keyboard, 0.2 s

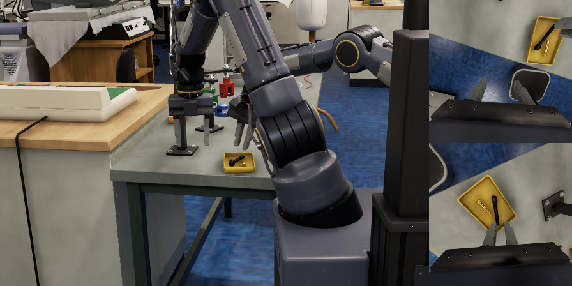R 61 489 1486, -23 96 17, -82 -28 50, 17. L -71 436 1358, 0 100 -3, 100 0 1, 60. Camera 543, -1 31 95, 100 3 0

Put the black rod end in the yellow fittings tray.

R> d14 r39 z35
